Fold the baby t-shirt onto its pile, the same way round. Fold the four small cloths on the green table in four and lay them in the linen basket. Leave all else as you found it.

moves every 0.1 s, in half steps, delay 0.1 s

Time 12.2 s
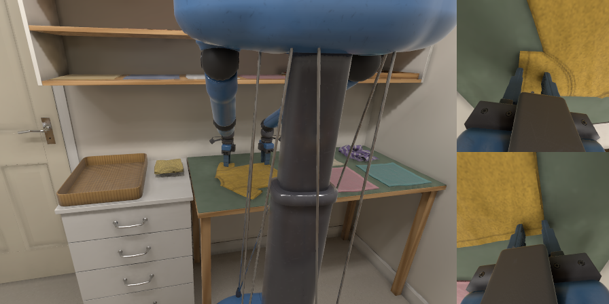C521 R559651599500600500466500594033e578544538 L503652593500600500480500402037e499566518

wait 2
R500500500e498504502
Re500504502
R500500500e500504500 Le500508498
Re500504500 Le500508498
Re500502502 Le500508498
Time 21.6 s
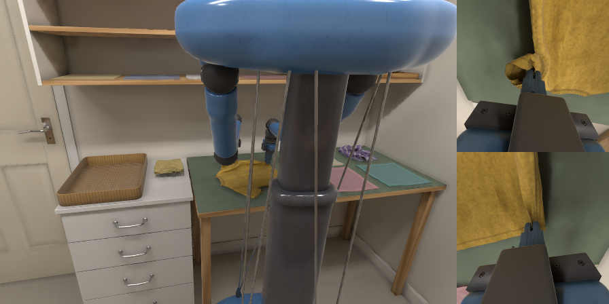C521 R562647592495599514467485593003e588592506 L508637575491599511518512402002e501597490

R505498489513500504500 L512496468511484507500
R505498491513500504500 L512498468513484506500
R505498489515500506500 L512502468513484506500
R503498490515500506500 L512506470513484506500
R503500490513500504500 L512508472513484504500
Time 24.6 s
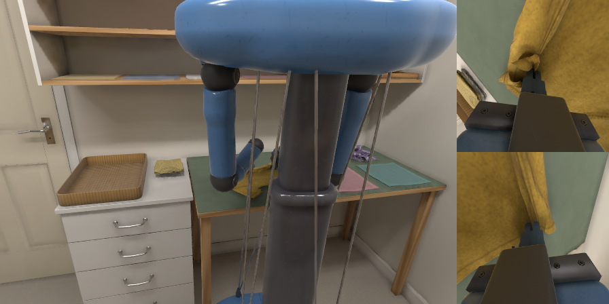C521 R567649578481582554472443577003e600605469 L515649554467585541553553434002e498605458

R500500500
R500500500500500500512 L500500500500500500512
R500496500 L500496500
R500494500500500500521 L500494500500500500522
R500492500 L500494500
R500492500 L500494500
hold
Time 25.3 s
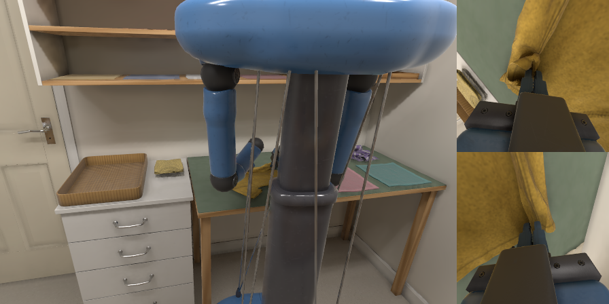C521 R567648578481582554472443577022e600605470 L515648554467585541553553434020e499605459

R500498498 L500498498
R503500492 L505498491
R506500485 L512498484
R507498481 L515498480
R507496479 L517498475
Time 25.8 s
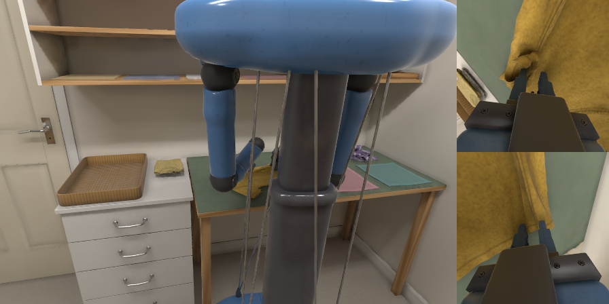C521 R568648576481582554472443577024e600605467 L517648551467585541553553434024e498605457

R509494477 L518494471
R509490475 L520488471
R509480475 L518480473
R509470477 L515472478
R509466479 L514468482
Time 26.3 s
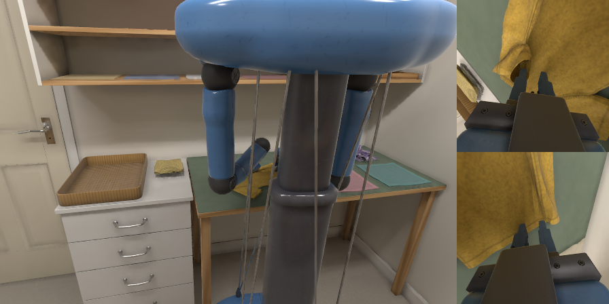C521 R570644569481582554472443577024e602606460 L522644544467585541553553434024e497605454

R508472483 L510470484
R503484492 L505482491
R500494498
hold
hold
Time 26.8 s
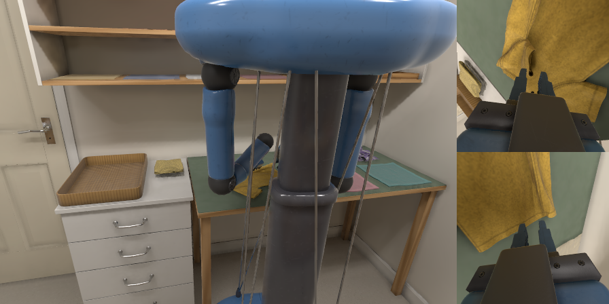C521 R571639566481582554472443577024e603606459 L524639541467585541553553434024e497606454

R505504491494500497500 L506502487495496495500
R507506481485500494503 L511506474490492489503
R509506479481500495500 L512508470488492488500
R509508481481500495504 L512508468486492486505
R509510481481500493500 L512508470486492486500
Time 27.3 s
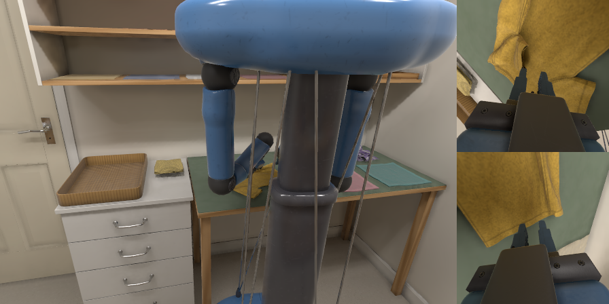C521 R573640562484588544471453583024e602606461 L526640536472590533561543433029e496606453

R507510479481500493500 L512508470488494488500
R507508479483500492500 L512508470488494488500
R509508479483500492503 L512508470488492486503
R509508479481500493500 L510508468488492486500
R509508479481500493500 L510508470488492488500
